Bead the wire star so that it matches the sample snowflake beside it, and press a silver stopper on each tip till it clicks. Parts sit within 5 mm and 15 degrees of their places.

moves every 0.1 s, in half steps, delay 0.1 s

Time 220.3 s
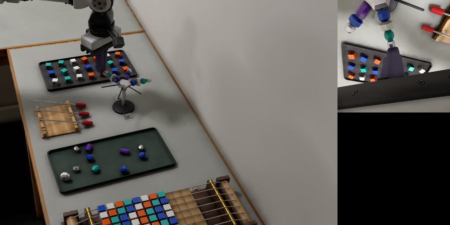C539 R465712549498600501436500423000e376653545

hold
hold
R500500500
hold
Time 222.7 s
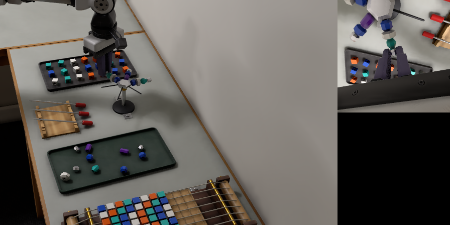C539 R468713547500600500436500423012e377654545

hold
hold
hold
hold
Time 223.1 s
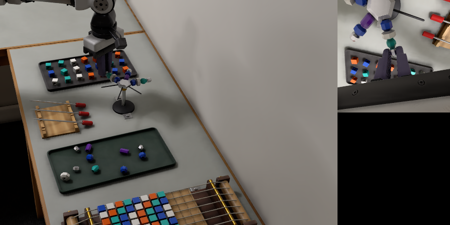C539 R468713547500600500436500423012e377654545

R493500505500500502510
R493500505500500502507
hold
hold
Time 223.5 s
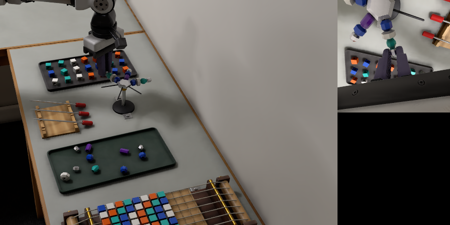C539 R468713547500600499436500423012e377654545

hold
R498498500
hold
R502490500
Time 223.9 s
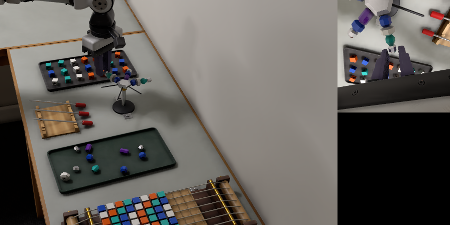C539 R466713548500600500436499423019e376654545

R500476500
R504468489500498500500
R508468474500496500500
R516478449500492500500
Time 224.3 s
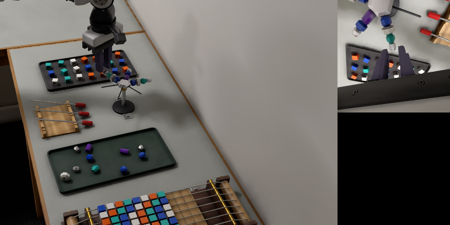C539 R467708547500600500437500423019e377651545

R526492425500486500500
R532500410500482500500
R533502403500480500500
R532500401500478500500
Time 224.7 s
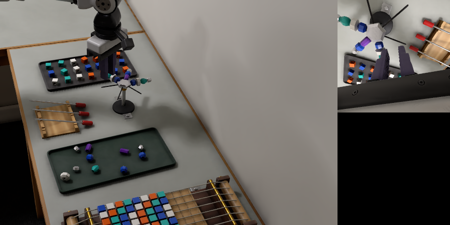C539 R472705532500600500444500417019e383649544

R532502401500478500500e551508490
R533512403498476500500e556512485
R533528405498476500500e558516484
R530542412500478500500
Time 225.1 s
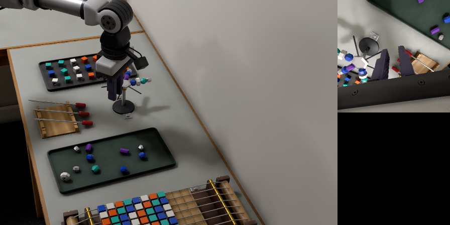C539 R478707510500600500459500409019e394650541

R527554420500480498500
R521562432500482498500
R517556446500484500500
R512544462498490500500
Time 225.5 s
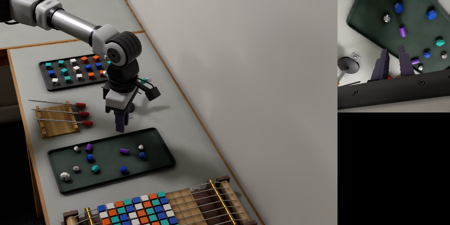C539 R484718493500600500474500403019e405655537

R509528478500494498500
R504516489
R502506498500500500500
hold
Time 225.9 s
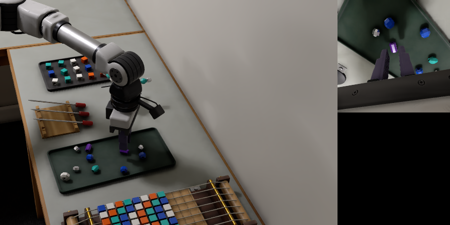C539 R486725487500600500479500402019e409659534

hold
hold
hold
hold
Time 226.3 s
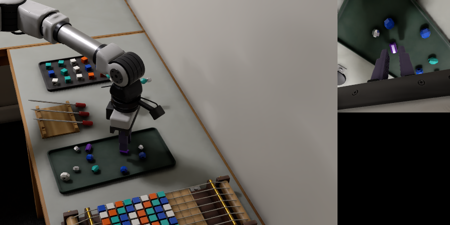C539 R486725487500600500479500402019e409659534

hold
hold
hold
hold
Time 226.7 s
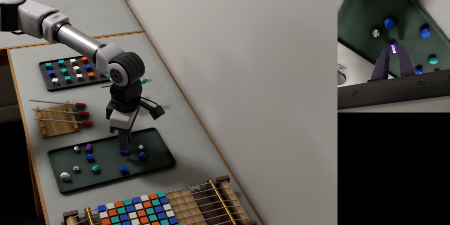C539 R486725487500600500479500402019e409659534

hold
hold
hold
hold
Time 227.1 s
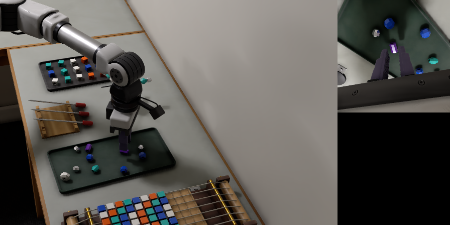C539 R486725487500600500479500402019e409659534

R498512500
R498524500e498520500
R498526500
R498522500
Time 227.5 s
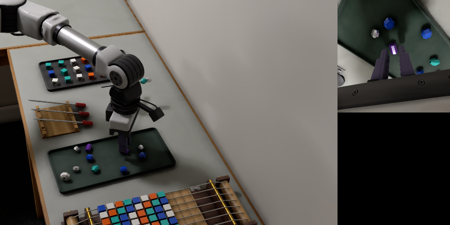C539 R486727487500600500479500402019e409661534

R500514500
R500510500
hold
hold
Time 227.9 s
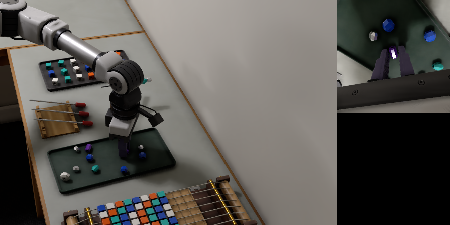C539 R486731487500600500479500402019e409663534

R500500500500498500481
hold
R500502500500500500500
hold
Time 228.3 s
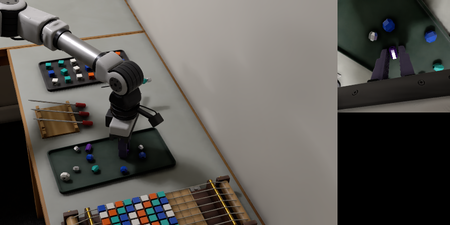C539 R485731487500600500480500402019e409663534

hold
hold
hold
hold
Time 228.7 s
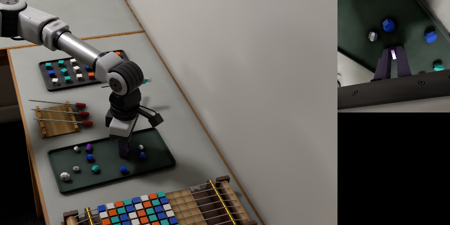C539 R485731487500600500480500402012e409663534

hold
R500484500
R500466502
R494444511500496500500
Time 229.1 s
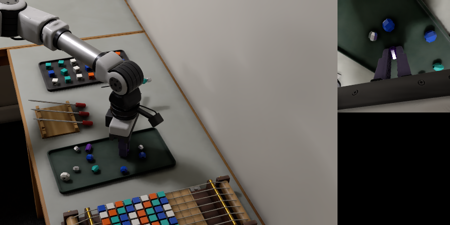C539 R486730487500600500480500402012e409663534

R484430525500492500500
R472430549500482500500
R462438567500472500500
R456446576500466500500
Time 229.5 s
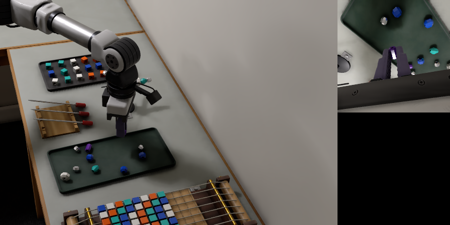C539 R482716493500600500487500401012e404655538

R453454581500462502500
R451468585500462502500
R450482587500464500500e424500517
R451492583500468500500
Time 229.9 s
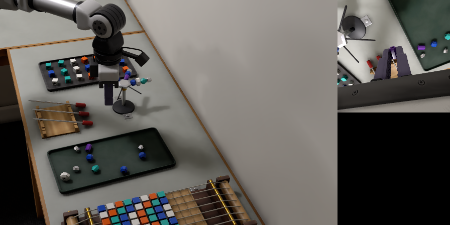C539 R473706511500600500514500401012e388650543

R458502574500474500500
R472520551500484500500
R485532529
R494534513
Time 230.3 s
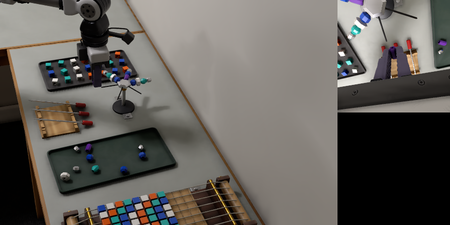C539 R464707526501600499533499406012e375652545

R497526505
R500514500500498500500
hold
hold
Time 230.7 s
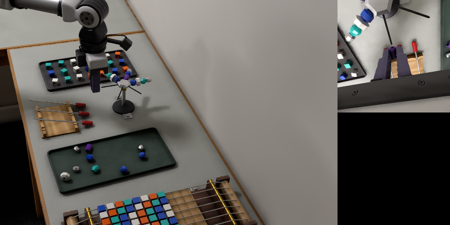C539 R463713528500600500534500406012e374654545

hold
hold
hold
hold
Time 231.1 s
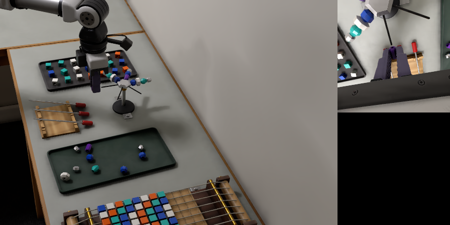C539 R463713528500600500534500406012e374654545

hold
hold
hold
hold
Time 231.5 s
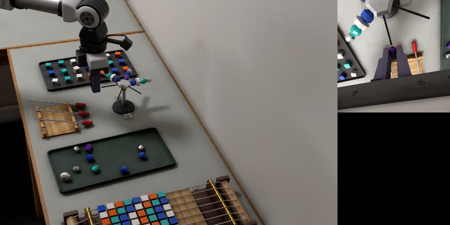C539 R463712528500600500534500406012e374654545

hold
hold
hold
hold
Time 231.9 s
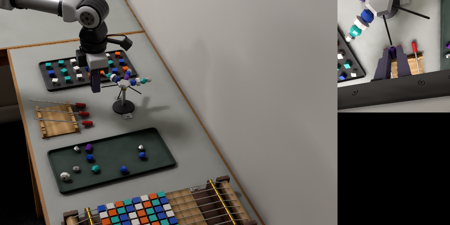C539 R463712528500600500534500406012e374654545

hold
hold
hold
hold
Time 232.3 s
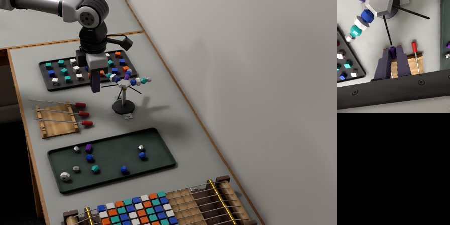C539 R463712528500600500534500406012e374654545

hold
hold
hold
hold
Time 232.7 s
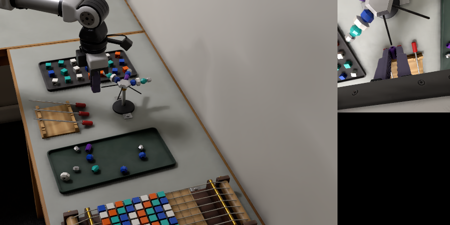C539 R463712528500600500534500406012e374654545

hold
hold
hold
hold
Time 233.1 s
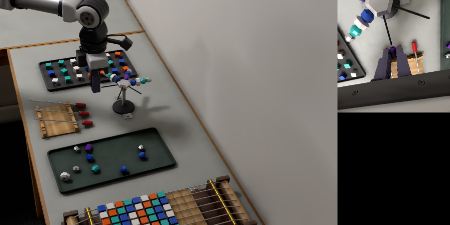C539 R463712528500600500534500406012e374654545

hold
hold
hold
hold
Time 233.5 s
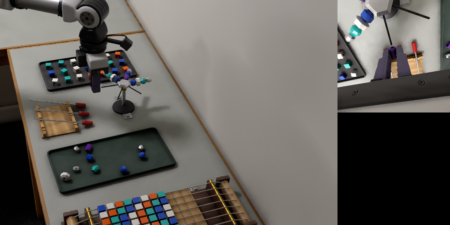C539 R463712528500600500534500406012e374654545

R502502500
R504502501502498500500
R509500505
R513498506
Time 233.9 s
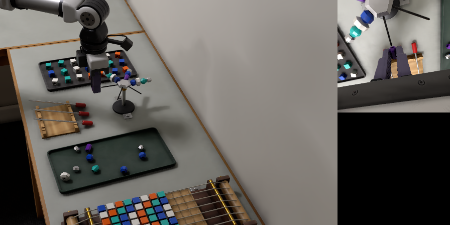C539 R463713528500600500535500406012e375654545

R517500505
R521500507
R528500512
R531500513
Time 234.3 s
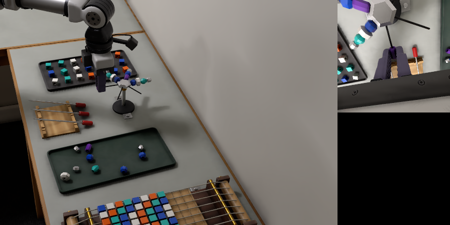C539 R467713529500600500535500406012e378654545

R530500511
R524500508500500500510
R515500506500500500506
hold
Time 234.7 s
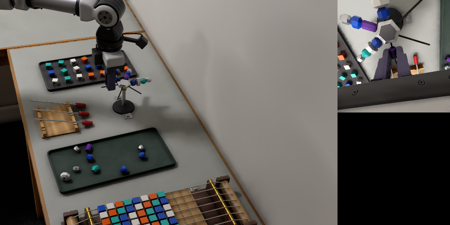C539 R473713532500600500535500406012e384654544

hold
hold
hold
hold
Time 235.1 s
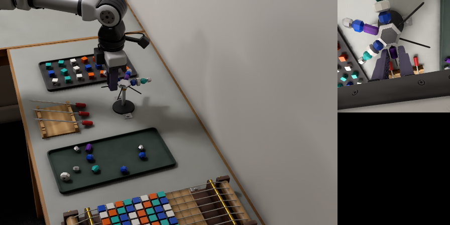C539 R474713532500600500535500406018e384654544

hold
hold
hold
R498486498e498500502
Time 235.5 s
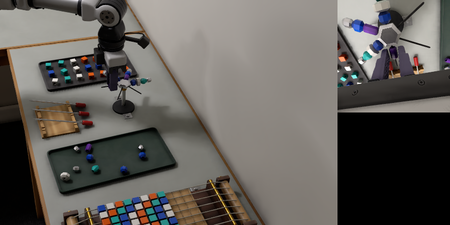C539 R474713532500600500535500406018e384654544

R493472495
R489466484500502500500
R488468465500506500505
R488484439500512500500
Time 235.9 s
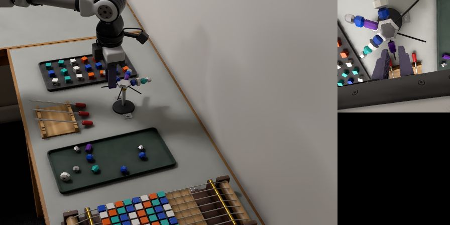C539 R473708530500600501534500406018e383652544

R486498417500518500500
R486510405498522500500
R486518401498526500500
R486530403500528502500
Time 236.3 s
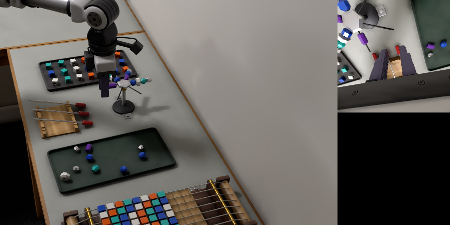C539 R470706514501600500522500402023e384651544

R487538407500528502500
R487544411498526500500
R488548415498524500500e535534490
R488546427500520500500
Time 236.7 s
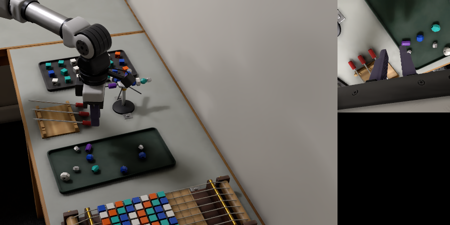C539 R466714494500600500502500400023e390654542

R491542443500516500500
R494534463500510500500
R496522478500506500500
R499510492
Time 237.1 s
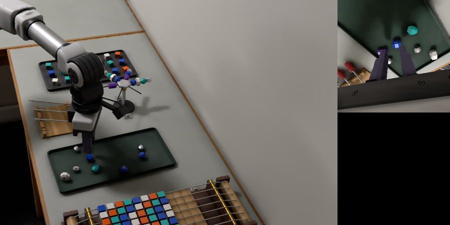C539 R464724480500600501489501401023e397660540

hold
hold
hold
hold
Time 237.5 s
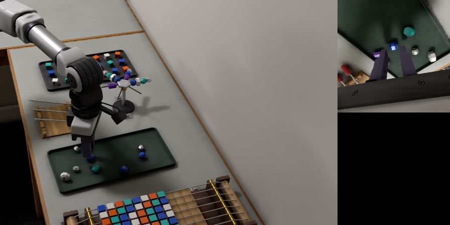C539 R464725480500600501488501401023e397661540

hold
hold
hold
hold
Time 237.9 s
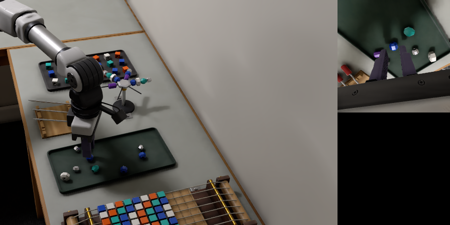C539 R464725480500600500488500401023e397661540

hold
hold
hold
hold
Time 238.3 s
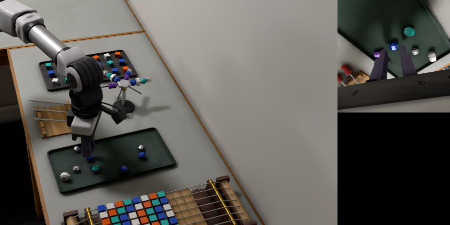C539 R464725480500600500488500401023e397661540

hold
hold
hold
hold
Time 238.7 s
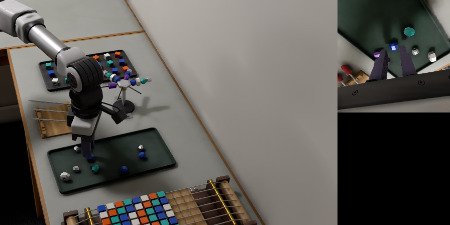C539 R464725480500600500488500401023e397661540

hold
R500502500
R500514500498498500500
R502524500
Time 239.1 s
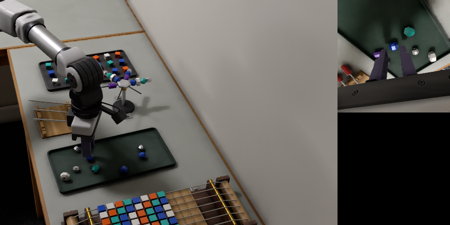C539 R464725480500600500488500401023e397661540

R502526500
R500524500
R498516500
R500508500
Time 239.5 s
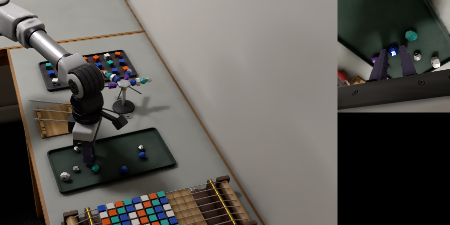C539 R464730480500600500489500401023e397663540

hold
hold
R500500500500500498477
hold
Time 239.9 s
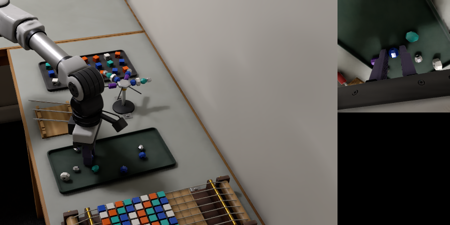C539 R464731480500600500489500401023e397664540

R500502500
hold
hold
hold
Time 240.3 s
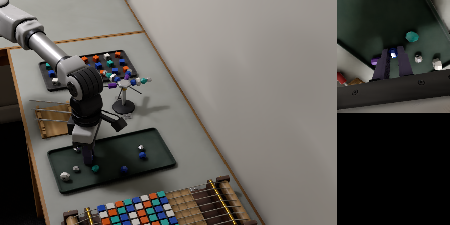C539 R464731480501600500489500401016e396664540

hold
hold
R500484500
R498466502
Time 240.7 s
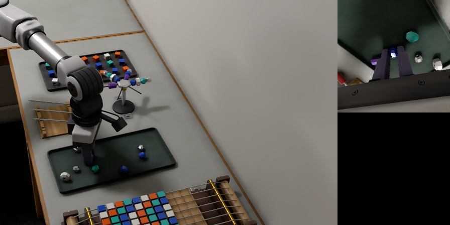C539 R464731480501600500489500401016e396664540

R497450517500496500500
R494446536500492502500
R487458567500484502500
R483474594500474500500e432492515
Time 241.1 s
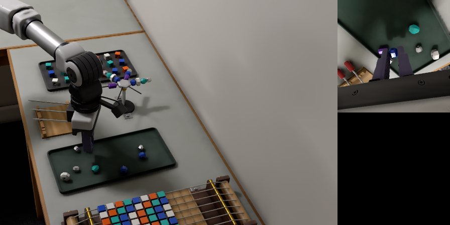C539 R463722483500600500492500400016e394659541

R479482607500466500500
R479484607500464502500
R480484609500464502500
R483482604500468500500
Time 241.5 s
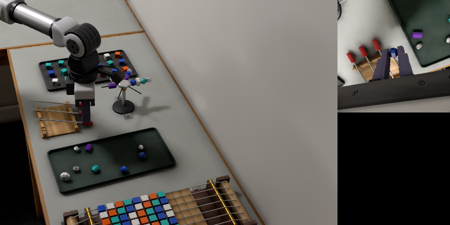C539 R459717505500600499515499401016e378657545

R499486591502476500500
R518490572502486500500
R528496544
R526498520
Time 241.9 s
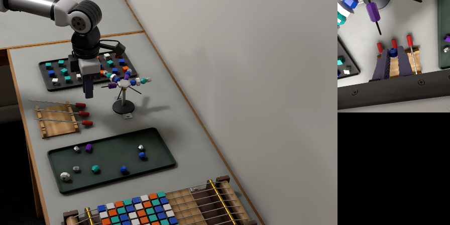C539 R459714525500600499533499406016e371654545

R515500508
R504500501500500500500
hold
hold
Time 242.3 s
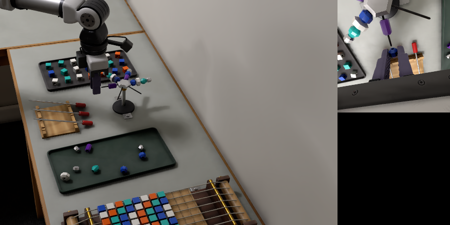C539 R463713528500600500533500406016e374654545

hold
hold
hold
hold
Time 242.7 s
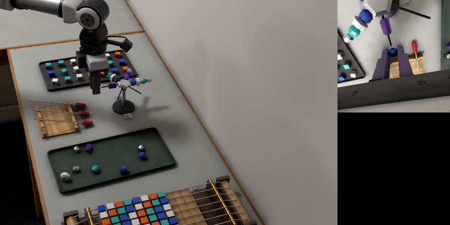C539 R463713528500600500534500406016e374654545

hold
hold
hold
R504498501502498500500
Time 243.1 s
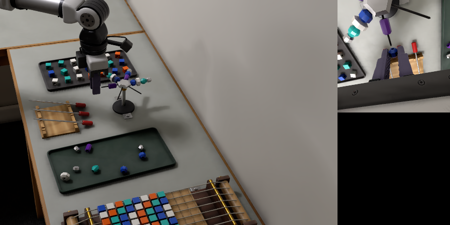C539 R463713528500600500534500406016e374654545

R507498503502496498500
R507498503502498498500
R505500503
R507500503
